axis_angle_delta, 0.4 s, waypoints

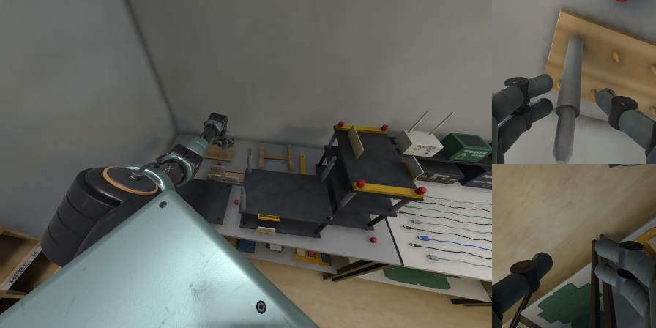R 227 -301 883, 9 -15 -98, 21 97 -12, 36, tips 0 -27 145, 12 26 147, -12 26 147. L 587 611 920, 27 21 -94, -72 69 -5, 36, tips 0 27 146, 12 -25 146, -12 -26 146. Base. Head 40 50. Camera 111 51 1613, 49 41 -77, 64 -77 0

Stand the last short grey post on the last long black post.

right position: 0.0 0.0 0.0; rotation: 1.00 -0.02 0.00 0.1; gripper: 3.6; thumb: 0.0 0.0 0.0; index: 0.0 0.0 0.0; middle: 0.0 0.0 0.0
left position: -0.1 0.0 -0.1; rotation: 0.78 -0.54 0.31 0.1; gripper: 1.9; thumb: 0.0 -1.2 0.0; index: 0.0 1.1 0.0; middle: 0.0 1.2 0.0
base: 0.0 0.0 0.0
